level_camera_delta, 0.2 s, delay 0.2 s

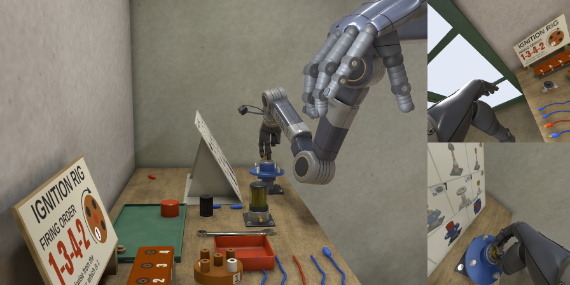R 182 330 1624, 0 100 1, 1 -1 100, 18, tips 4 30 123, 26 58 125, 6 68 126, -10 43 56, -22 42 51. L 167 50 538, 0 100 0, 98 0 21, 96, tips 15 12 123, 21 -106 124, 4 -106 125, -13 -107 122, -28 -104 102. Base. Camera 461, 0 17 98, 100 0 0

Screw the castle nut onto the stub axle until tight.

R503476495499497501536t508480501i499527499m500518499r500498506l501498505 L502500500500500500500 B500500499
